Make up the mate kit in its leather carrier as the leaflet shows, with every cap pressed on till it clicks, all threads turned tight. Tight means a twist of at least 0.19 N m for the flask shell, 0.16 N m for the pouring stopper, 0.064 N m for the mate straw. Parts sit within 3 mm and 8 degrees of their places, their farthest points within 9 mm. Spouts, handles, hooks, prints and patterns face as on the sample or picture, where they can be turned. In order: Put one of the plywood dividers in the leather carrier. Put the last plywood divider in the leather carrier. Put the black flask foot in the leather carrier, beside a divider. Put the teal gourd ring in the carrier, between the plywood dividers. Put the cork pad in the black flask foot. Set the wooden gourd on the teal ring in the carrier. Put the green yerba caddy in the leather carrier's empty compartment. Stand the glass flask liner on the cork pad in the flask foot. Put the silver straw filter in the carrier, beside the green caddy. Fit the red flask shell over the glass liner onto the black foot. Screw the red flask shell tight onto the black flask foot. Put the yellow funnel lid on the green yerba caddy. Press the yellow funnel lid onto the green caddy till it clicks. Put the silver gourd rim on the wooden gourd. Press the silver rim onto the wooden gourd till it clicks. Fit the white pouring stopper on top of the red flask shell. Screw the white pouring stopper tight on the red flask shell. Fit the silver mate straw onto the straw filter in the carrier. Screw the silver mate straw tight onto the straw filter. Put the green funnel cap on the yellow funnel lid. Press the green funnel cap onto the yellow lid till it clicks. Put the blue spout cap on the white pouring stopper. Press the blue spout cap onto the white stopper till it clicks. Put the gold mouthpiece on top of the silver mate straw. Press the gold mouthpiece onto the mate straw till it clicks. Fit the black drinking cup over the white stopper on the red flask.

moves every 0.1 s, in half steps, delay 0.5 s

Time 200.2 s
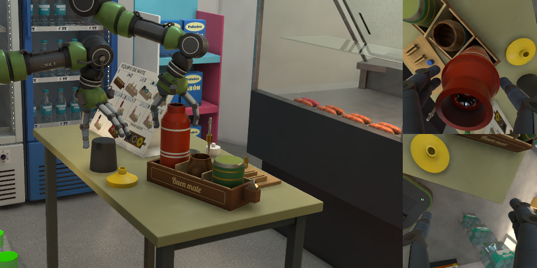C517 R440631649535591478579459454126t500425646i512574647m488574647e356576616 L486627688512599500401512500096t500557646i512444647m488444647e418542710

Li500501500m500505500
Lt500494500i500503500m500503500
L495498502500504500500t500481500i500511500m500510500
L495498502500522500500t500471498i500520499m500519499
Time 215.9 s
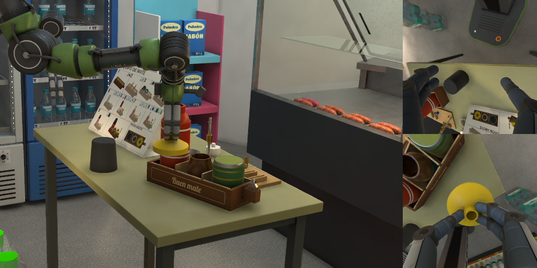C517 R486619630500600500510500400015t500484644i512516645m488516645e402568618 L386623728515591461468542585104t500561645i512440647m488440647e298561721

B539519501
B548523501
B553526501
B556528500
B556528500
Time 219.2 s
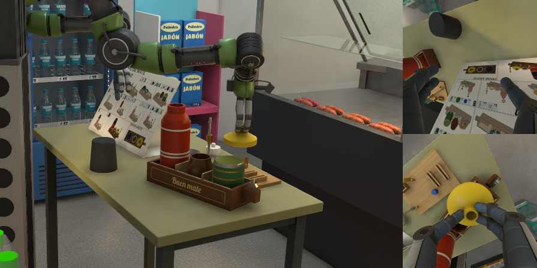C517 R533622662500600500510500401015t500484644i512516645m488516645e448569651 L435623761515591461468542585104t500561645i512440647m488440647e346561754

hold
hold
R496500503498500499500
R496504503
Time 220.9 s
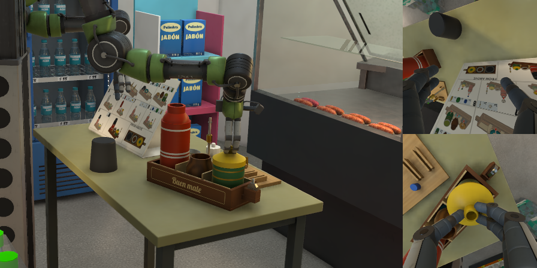C517 R526635656500600498510498401015t500484644i512516645m488516645e443571650 L435623761515591461468542585104t500561645i512440647m488440647e347561754

Rt500497500i500504500m500504500
Rt500492500i500510501m500510501
Rt500487500i500518501m500518501
Rt500489500i500520501m500519501
Rt500493501i500511501m500510501
Ri500502501m500502501
R497490501i500497500m500498500
R497478505503500499500t500499500i500497500m500498500
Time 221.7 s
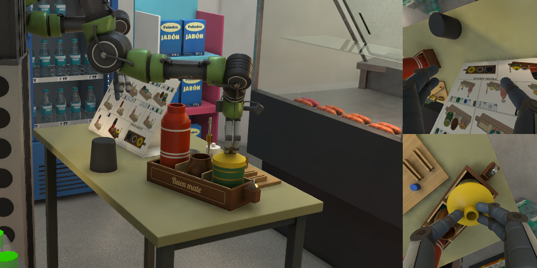C517 R526635656500600497510497401024t500478645i512519645m488519645e443571650 L435623761515591461468542585104t500561645i512440647m488440647e347561754

R496468513
R496464522
R493470532503500499500
R494482539
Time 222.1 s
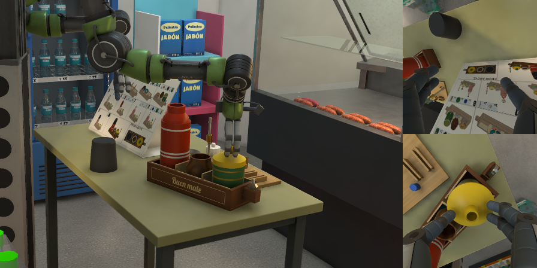C517 R526635656499600497510498401051t500467645i512536646m488535647e443571650 L435623761515591461467542585104t500561645i512440647m488440647e347561754

R494496535503500499500
R496508522
R497516510
R496522503
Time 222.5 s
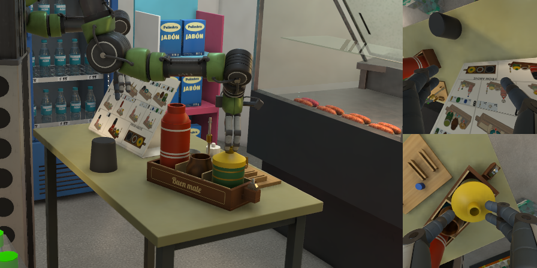C517 R526631657500600499510499401050t500466645i512533646m488533646e442572650 L435623761515591461468542585104t500561645i512440647m488440647e347561754

R496522500
R494530499
R494536499
R494542499i500501502
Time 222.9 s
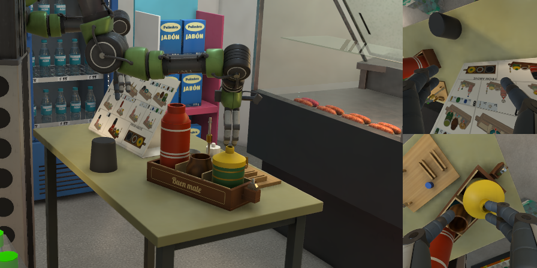C517 R525630663500600500510500401050t500466645i512533646m488533646e441572652 L435623761515591461468542585104t500561645i512440647m488440647e347561754

R494544499m500501502
Ri500502503m500501503
R493544501m500501504
hold
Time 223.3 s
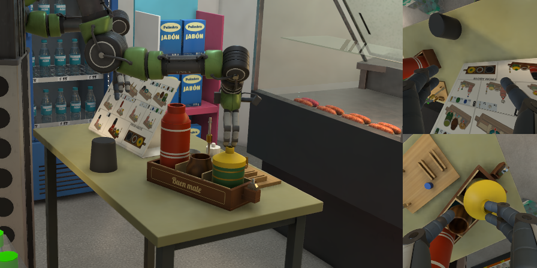C517 R525631663501600499510499400049t500466645i512532645m488532645e441572652 L434623761516591461468542585104t500561645i512440647m488440647e347561754

R492546498i500503504
R492548498m500501505
R505504498500500500500i500504504m500502505
Rm500503505
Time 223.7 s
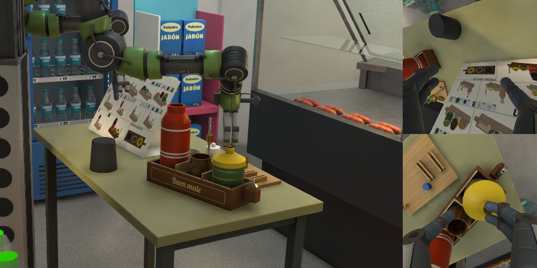C517 R525632663503600496510496401049t500466645i512532645m488532644e441572652 L434623762516590460468543585104t500561645i512440647m488440647e347561754

hold
Ri500503501m500503502 L504500497
R502510496m500504502
hold
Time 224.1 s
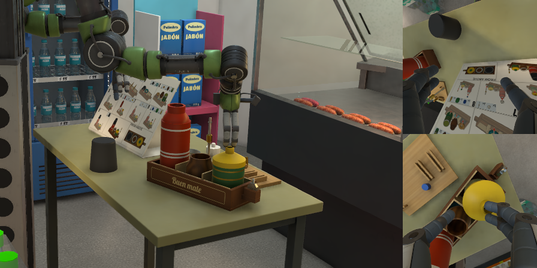C517 R525631663503600495510495401049t500466645i512532645m488532645e441572652 L434623762516590460468543585104t500561645i512440647m488440647e347561754

R501508498i500501500m500504501
R501508498i500501499
R501504498m500505500
R499504497i500499498
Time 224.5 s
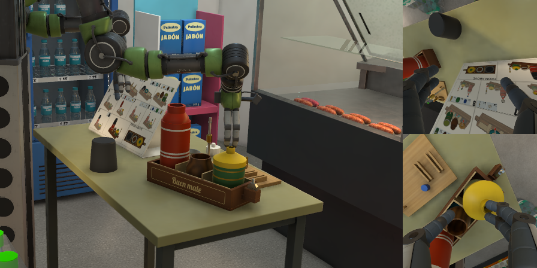C517 R526631663502600493509493401050t500466645i512535649m488532648e440572653 L434623761516591461468542585104t500561645i512440647m488440647e347562755

R499502497i500498499 L500500500
R496500498
R496498498m500504500
R495498497504498502500
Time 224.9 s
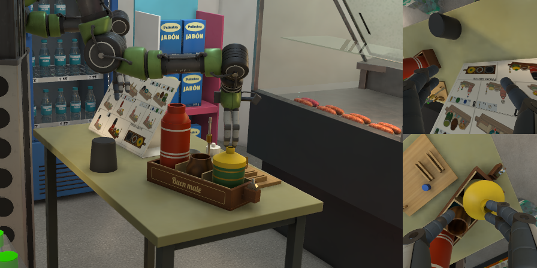C517 R526631664502600494509494401051t500466645i512535648m488533648e440572652 L434623761516591461468542585104t500561645i512440647m488440647e347562755

R495498497505498503500m500501499
R492498498507498504500m500498499
R492500498509498504500m500497499
R492500498
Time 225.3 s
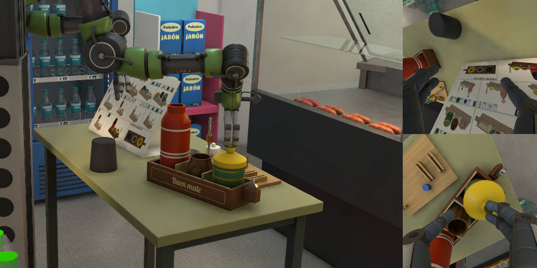C517 R526631663502600495509495401051t500466645i512534647m488534648e440572652 L435624761515591461468542585104t500561645i512440647m488440647e347562754

hold
hold
hold
hold
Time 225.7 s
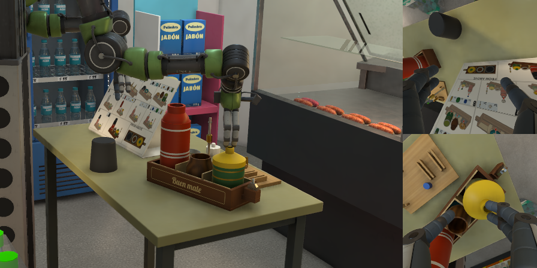C517 R525630663501600498510497401052t500466645i512534647m488536647e440572652 L435623761515591461468542585104t500561645i512440647m488440647e347561754

Ri500500499
R496500498
R496502498
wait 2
Ri500500501
hold
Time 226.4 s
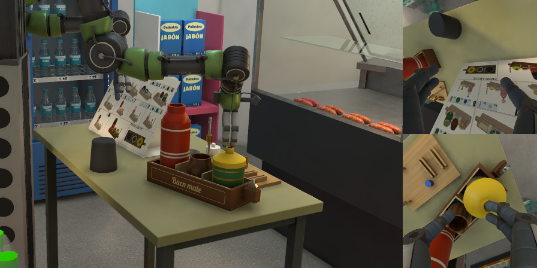C517 R524631663500600500511500401051t500466645i512534646m488534646e441572652 L435624761515591461468542585104t500561645i512440647m488440647e347561754

hold
R497498501i500501501
R497490501
R497480501
R498474499
R498476499
R498484499
Ri500499499
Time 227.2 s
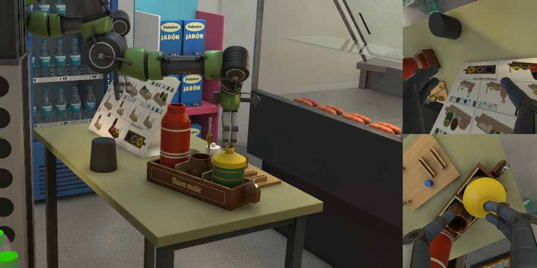C517 R524630663500600500511500401051t500466645i512533647m488534646e440572651 L435624761515591461468542585104t500561645i512440647m488440647e347561754

hold
hold
hold
hold
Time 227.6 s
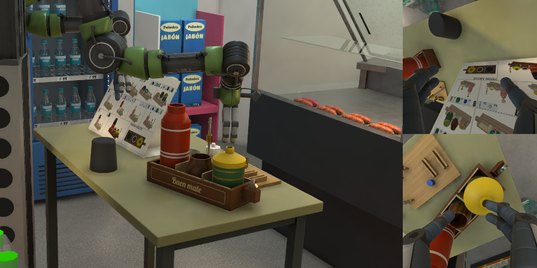C517 R524627663500600500511500401051t500466645i512534647m488534646e440572652 L435624761515591461468542585104t500561645i512440647m488440647e347561754

R498498499
R500496500
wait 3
R492488512t500495500i500505500m500504500
R485478526t500487500i500513500m500512500
R472480555501500503500t500482500i500518500m500518500
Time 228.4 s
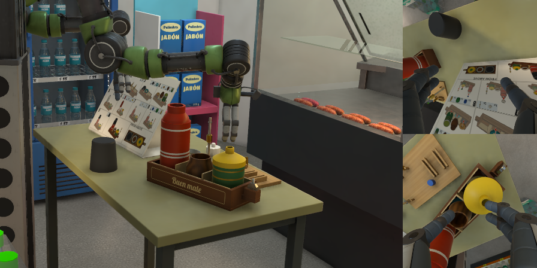C517 R524626663500600500511500401051t500466645i512533646m488534646e440572651 L435624761515591461468542585104t500561645i512440647m488440647e347561754

R460490581501502503500i500514500m500514500
R451504603501504503500
R448514613499506502500
R448524617502508501500
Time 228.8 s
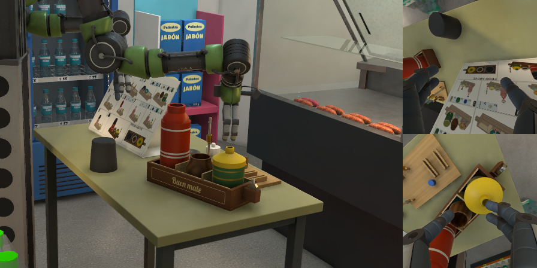C517 R524625664500600500511500401055t500463645i512536646m488536646e441572652 L435624761515591461467542585104t500561645i512440647m488440647e347561754

R448530617502510501500
R450534618503512499500
R451538616503512499500
R454540615503514499500
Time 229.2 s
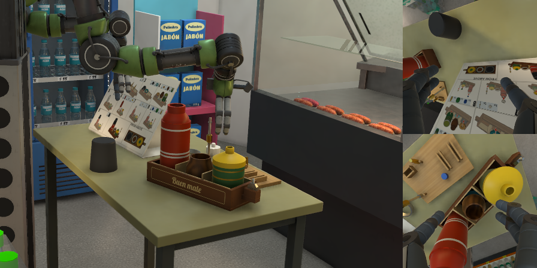C517 R518624677498600500510500400087t500447646i512551646m488551647e436573654 L435624761515591461467542585104t500561645i512440647m488440647e347561754

R456544614503516499500
R461548614503518499500
R462550615503520499500
R466556613502522496500
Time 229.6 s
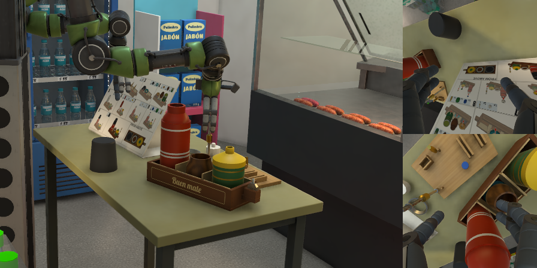C517 R510629698498600500504500400087t500447645i512552646m488552647e429575657 L435624761515591461468542585104t500561645i512440647m488440647e347561754

R469560612502522496500
R475566608501526498500
R479570604501528498500
R485572589501528498500
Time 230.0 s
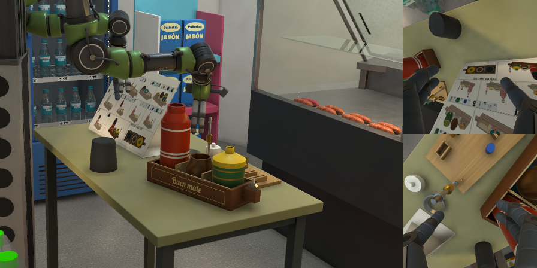C517 R502637718498600501494501400087t500447645i512552646m488552647e426575660 L435624761515591461468542585104t500561645i512440647m488440647e347561754

R490568569499526497500
R496556545499522497500
R498542526500516500500
R497524510500510500500
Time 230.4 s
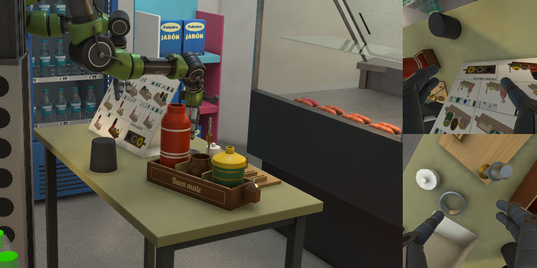C517 R498648737499600501480501402088t500447645i512552646m488552647e428574665 L435624761515591461468542585104t500561645i512440647m488440647e347561754

hold
hold
hold
hold
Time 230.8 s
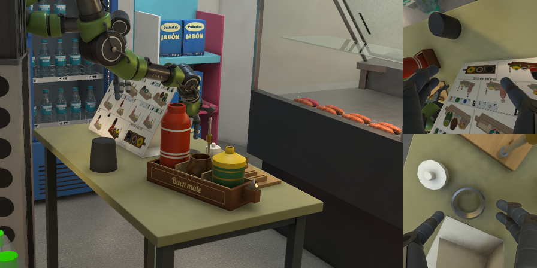C517 R496659748500600500466500406088t500447645i512552646m488552647e433572674 L435624762515591461468542585104t500561645i512440647m488440647e347561754

hold
R499516497
R500532496
R500542496
R501538498
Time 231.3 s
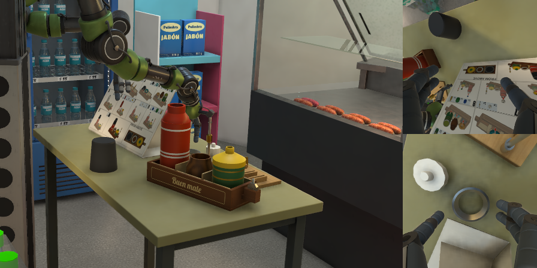C517 R496661749500600500463500407088t500447645i512552646m488552647e435571676 L435624762515591461468542585104t500561645i512440647m488440647e347561754

R499526497
hold
hold
hold
hold
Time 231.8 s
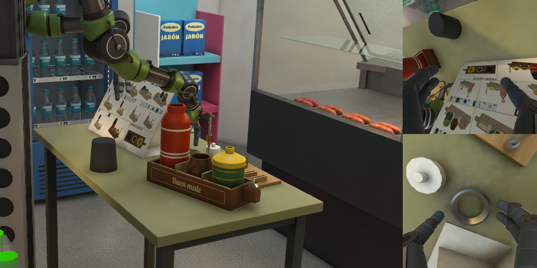C517 R496666749500600500463500407088t500447645i512552646m488552647e436570677 L435624762515591461468542585104t500561645i512440647m488440647e347561754

hold
R498500499t500505500i500495500m500495500
R498502499
Rt500505500i500494500m500495500
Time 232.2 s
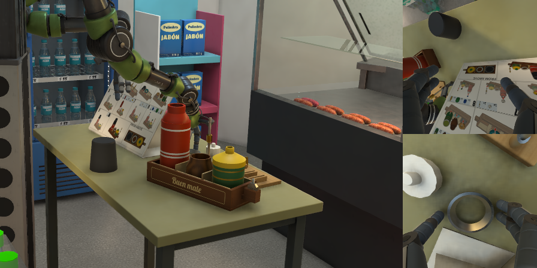C517 R496669749500600500463500407088t500447645i512552646m488552647e438569679 L435624762515591460468542585104t500561645i512440647m488440647e347561754

Rt500505500i500495500m500495500
Rt500505500i500495500m500495500
Rt500505500i500495500m500495500
Rt500505500i500495500m500495500
Rt500501500i500495500m500495500
Rt500503500i500498500m500498500
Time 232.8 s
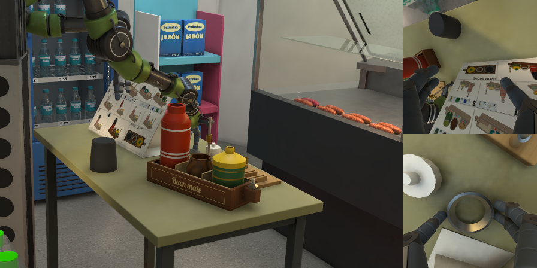C517 R496669749500600500463500407078t500452645i512547646m488548647e438569679 L435624762515591460468542585104t500561645i512440647m488440647e347561754

Rt500509499i500494500m500494500
Rt500515498i500491499m500491499
R498496499i500490499m500490499
R498482499500498500500t500514498i500488499m500488499
R497464496500496500500
R490440484502486501500
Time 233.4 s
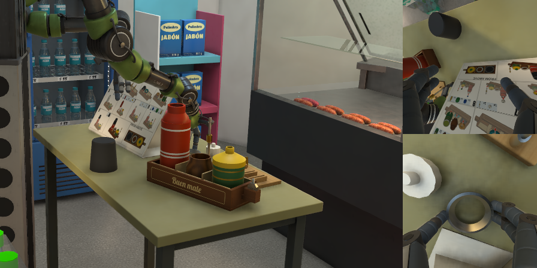C517 R496669749500600500463500407069t500456646i512541646m488542647e438569679 L435624762515591461468542585104t500561645i512440647m488440647e347561754

R483424467501474503500
R479414440501466503500
R483414418500464504500
R496420402500466504500
